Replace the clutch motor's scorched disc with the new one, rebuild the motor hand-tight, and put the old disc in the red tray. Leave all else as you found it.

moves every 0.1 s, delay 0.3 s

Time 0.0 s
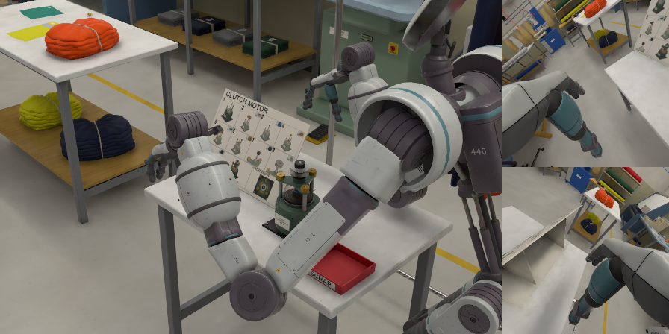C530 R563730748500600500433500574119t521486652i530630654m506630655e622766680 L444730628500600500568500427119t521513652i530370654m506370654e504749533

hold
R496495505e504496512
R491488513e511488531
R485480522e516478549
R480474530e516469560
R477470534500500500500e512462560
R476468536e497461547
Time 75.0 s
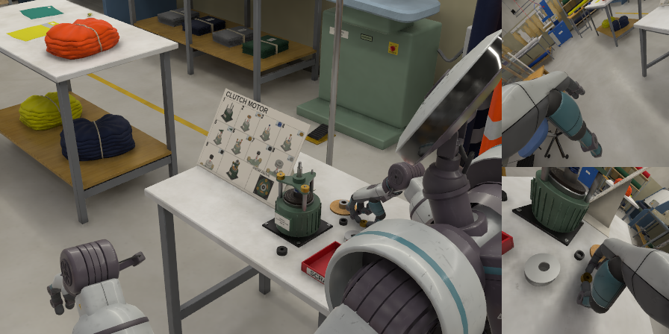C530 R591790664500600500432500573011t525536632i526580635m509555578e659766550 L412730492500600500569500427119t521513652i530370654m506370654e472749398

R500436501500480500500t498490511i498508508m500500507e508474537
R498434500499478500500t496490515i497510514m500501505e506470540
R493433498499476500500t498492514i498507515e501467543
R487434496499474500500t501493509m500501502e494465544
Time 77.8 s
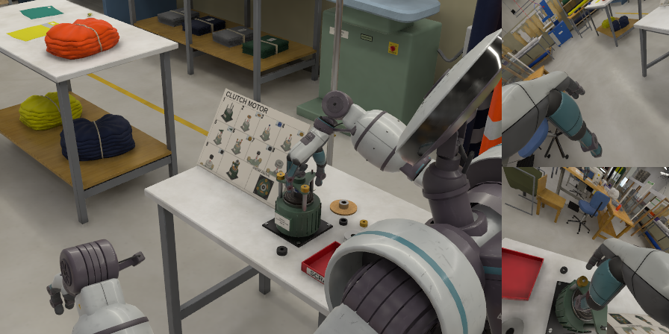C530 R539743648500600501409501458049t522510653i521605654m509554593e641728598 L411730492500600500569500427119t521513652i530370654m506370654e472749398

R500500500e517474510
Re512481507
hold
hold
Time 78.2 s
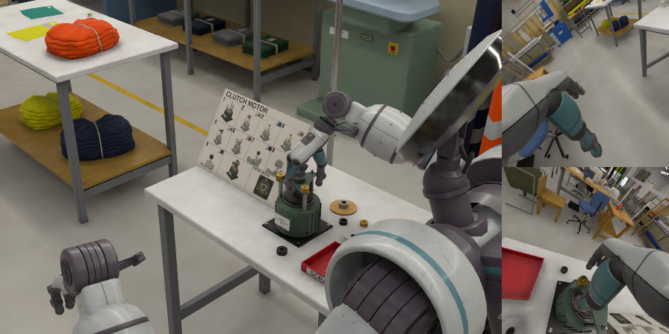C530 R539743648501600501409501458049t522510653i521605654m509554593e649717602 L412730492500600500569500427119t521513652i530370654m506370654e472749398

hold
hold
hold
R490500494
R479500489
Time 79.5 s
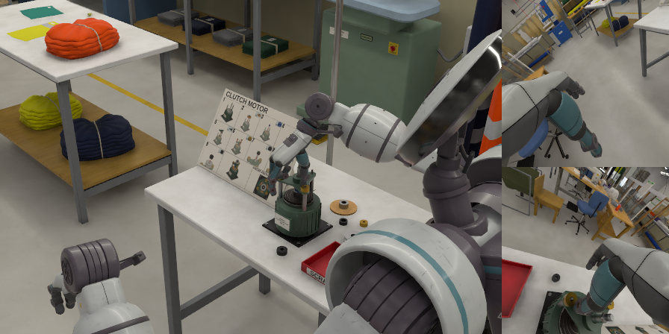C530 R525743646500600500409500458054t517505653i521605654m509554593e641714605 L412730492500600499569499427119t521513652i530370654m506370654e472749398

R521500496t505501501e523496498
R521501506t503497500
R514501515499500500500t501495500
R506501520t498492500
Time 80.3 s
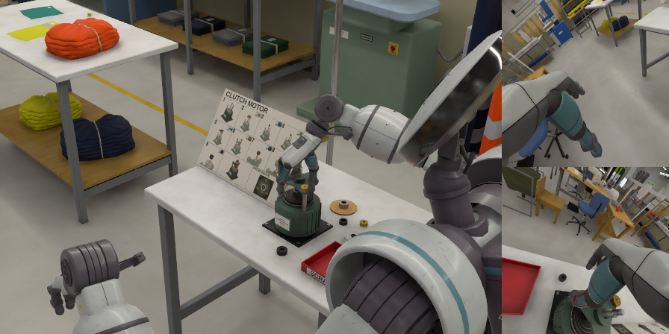C530 R533743643500600500409500459048t531512654i521605654m509554593e649714604 L412730491500600500569500427119t521513652i530370654m506370654e472749398

R485500485t495508500
R493499479t499509500
R505499480t504508501
R515500485t508505501
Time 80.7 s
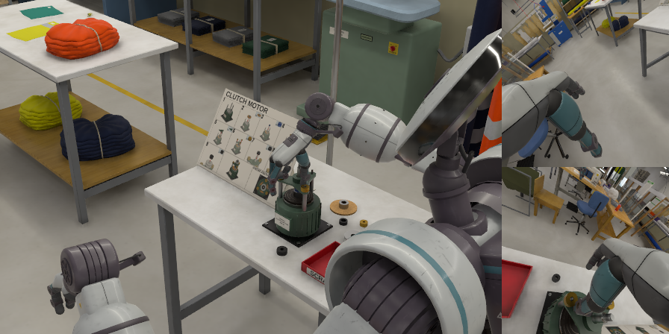C530 R525743646500600500409500458055t517505652i521605654m509554593e641714605 L412730492500600499569499427119t521513652i530370654m506370654e472749398

R521501495t509500501
R522501505t508495501
R516502515t505490501
R507501521t500487501
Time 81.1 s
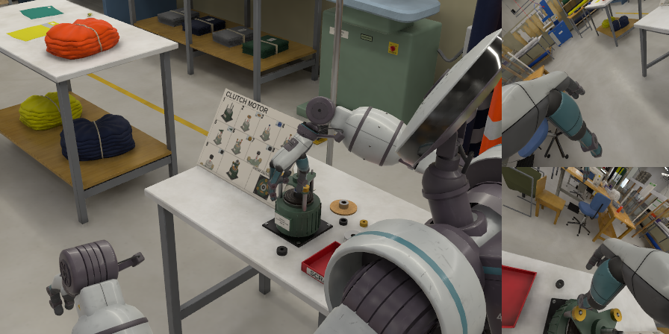C530 R527742638500600501409500458041t517519653i521605654m509554593e644715604 L411730491500600500569500427119t521513652i530370654m506370654e472749397

R495501521t496488500
R486501517t493492500
R480501505t492498499
R479500495t492504499
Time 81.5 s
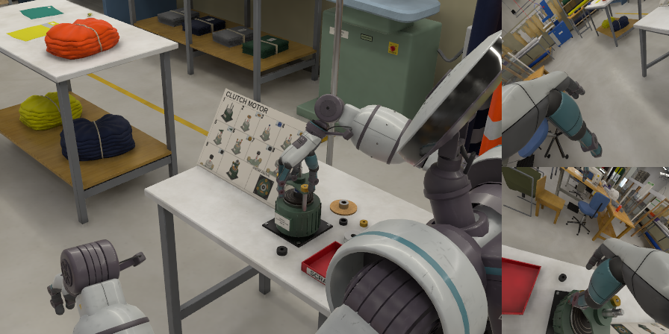C530 R533742644500600500409500459049t530510654i521605654m509554593e648714604 L412730491500600500569500427119t521513652i530370654m506370654e472749398

R485500485t494508500
R494499479t499510500
R506499480t504509501e516500498
R515500484t509506501
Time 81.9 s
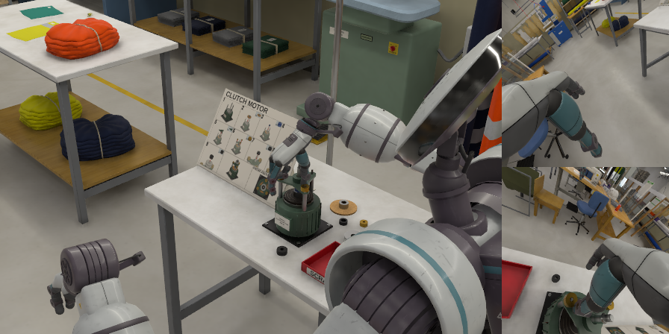C530 R525743645500600500409500458057t517503652i521605654m509554593e641714605 L412730492500600500569499427119t521513652i530370654m506370654e472749398

R521501494t513501502
R522501505t511495501
R516501516t507491501
R511502522t501488500
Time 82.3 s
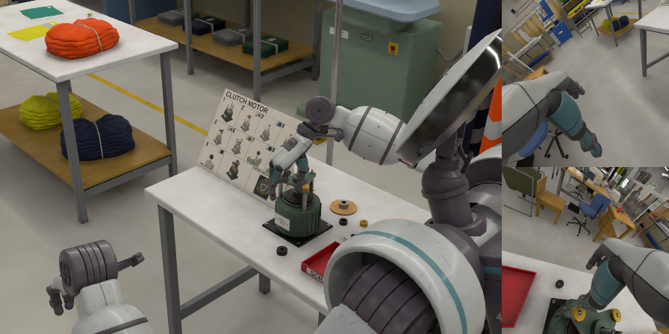C530 R527742638500600501410500457041t516518653i521605654m509554593e644715605 L411730491500600500569499427119t521513652i530370654m506370654e472749397

R515502523t497489500
R522501521t494493500
R518500512t495499500
R508499504t496502500
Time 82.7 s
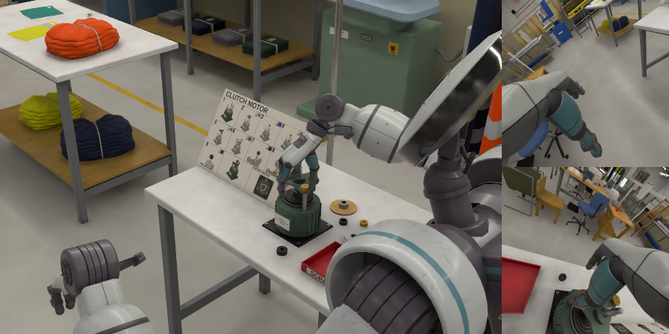C530 R534742644500600500409500459048t529511654i521605654m509554593e649714604 L412730491500600500569500427119t521513652i530370654m506370654e472749398

Rt497503500
hold
hold
hold
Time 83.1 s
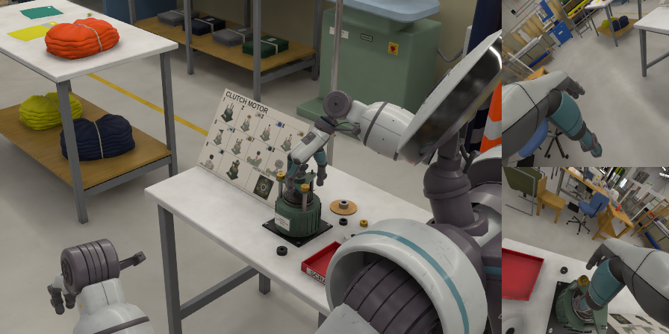C530 R539742648500600500409500458050t522509653i521605654m509554593e652713604 L412730492500600500569500427119t521513652i530370654m506370654e472749398

hold
R500501501
R500501501
hold
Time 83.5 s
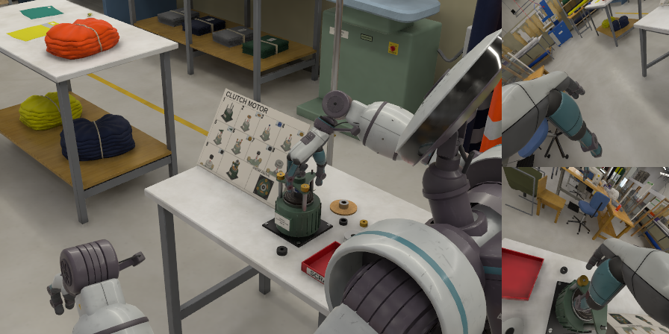C530 R539742648500600500409500458049t521510654i521605654m509554593e652712604 L412730492500600500569500427119t521513652i530370654m506370654e472749398

hold
hold
R490500493
R479500488
R474500493
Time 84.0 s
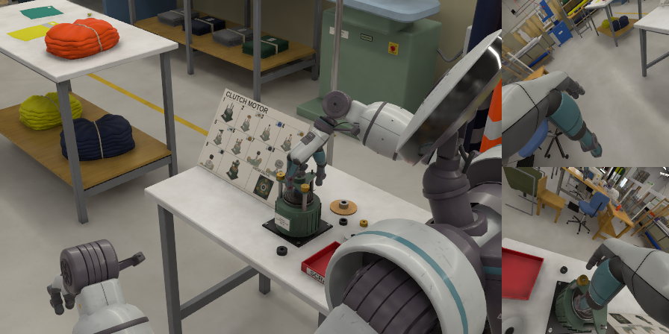C530 R539743649500600500409500458049t521510654i521605654m509554593e652713604 L412730492500600500569500427119t521513652i530370654m506370654e472749398

R475499502
R478500502
R480500494t500504500
R486500484t501506500
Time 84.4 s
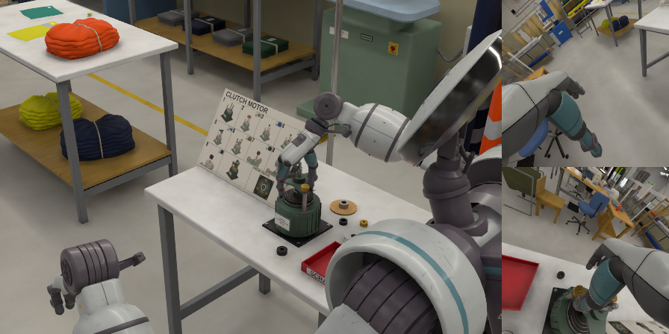C530 R531743646500600500409500458052t522507653i521605654m509554593e647714605 L412730491500600500569500427119t521513652i530370654m506370654e472749398

R494499479t503507500
R506499480t506506500
R516500484t509503500
R522500495t509499500e524497498
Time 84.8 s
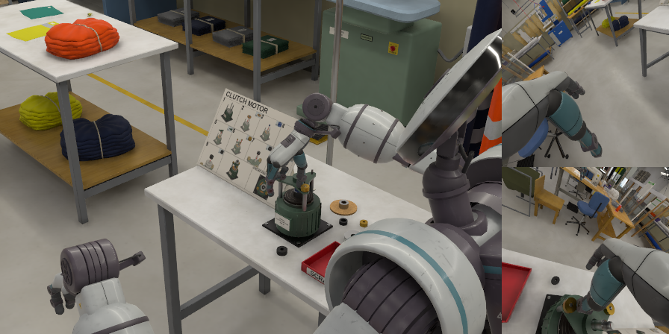C530 R524743643500600500409500458050t516509653i521605654m509554593e640715605 L412730492500600499569499427119t521513652i530370654m506370654e472749398

R521501506t506495501
R515502515t503492501
R506502520t498491501
R496501520t496492500
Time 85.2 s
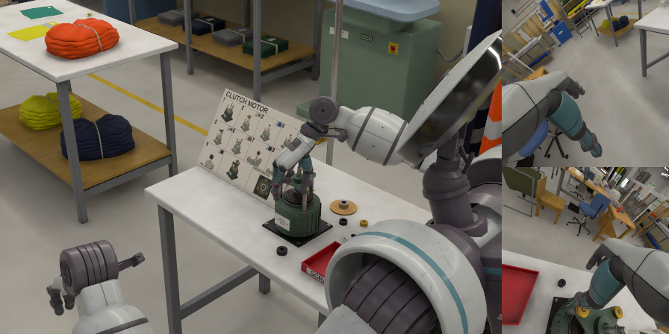C530 R530742639500600501409500458040t525519652i521605654m509554593e647715604 L412730491500600500569500427119t521513652i530370654m506370654e472749397

R486500516t493495500
R480500506t492500500
R479500495t492505500
R485500485t494509500
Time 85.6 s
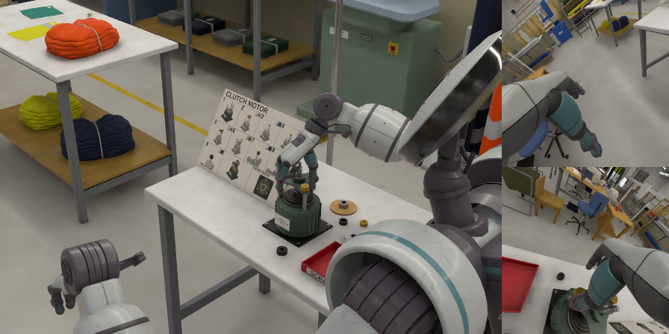C530 R531742646500600500409500459054t529506653i521605654m509554593e647714605 L412730492500600500569500427119t521513652i530370654m506370654e472749398

R494499479t499510500
R506500480t503509500
R516500485t505504500
R521501496t504500500
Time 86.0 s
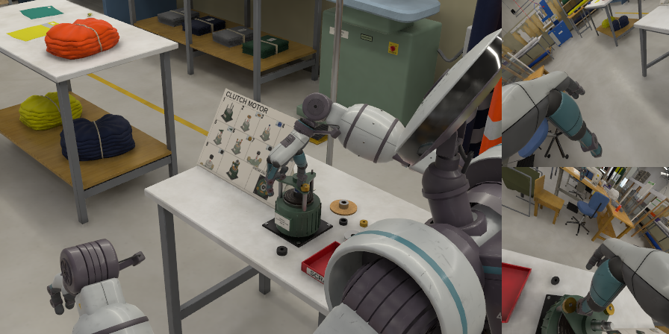C530 R524742643500600500409500458052t515508653i521605654m509554593e640714605 L411730492500600500569499427119t521513652i530370654m506370654e472749398

R521501506t504496501
R515502516t501492501
R510502521t497491501
R515501524t494492500
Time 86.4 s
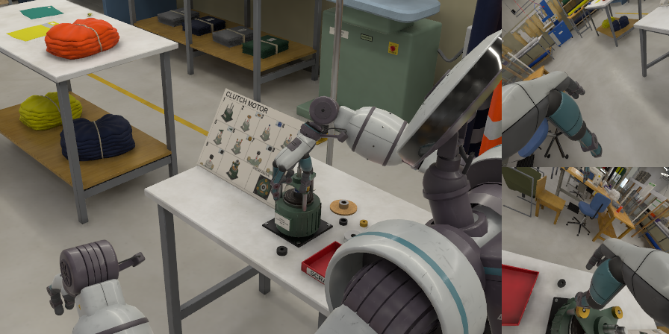C530 R529742638500600501409500458040t524520653i521605654m509554593e646715604 L412730491500600500569500427119t521513652i530370654m506370654e472749397

R522500521e512491502
R518500513t497500499
Rt499502500
hold
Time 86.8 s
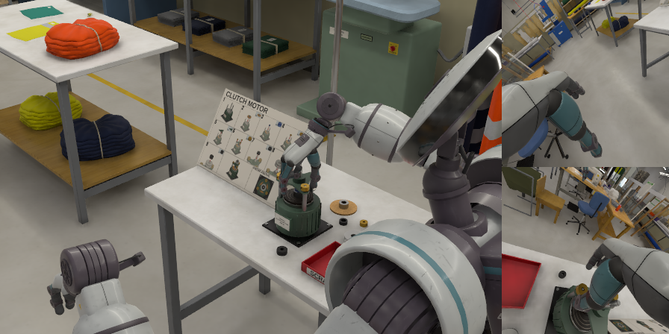C530 R536743647500600500409500459050t522509654i521605654m509554593e649714604 L411730492500600500569500427119t521513652i530370654m506370654e472749398

hold
hold
hold
R501500500500510500500t501502499i500495494
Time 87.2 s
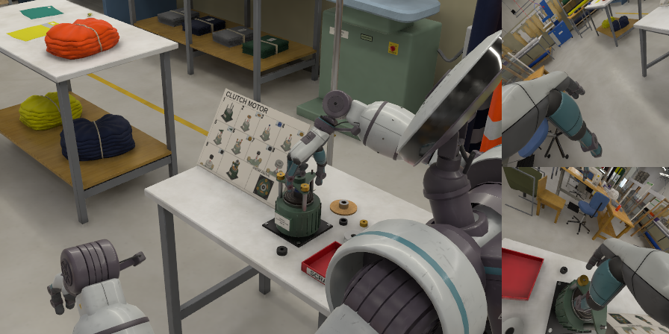C530 R539742649500600500409500458049t521510653i521605654m509554593e652712604 L412730491500600500569500427119t521513652i530370654m506370654e472749398

R501500500500519500500t501504495i501494492
R502500500500525500500t501505493i501495492
R501501499500526500500t500504493i501496492
R501503500501526500500i501496492
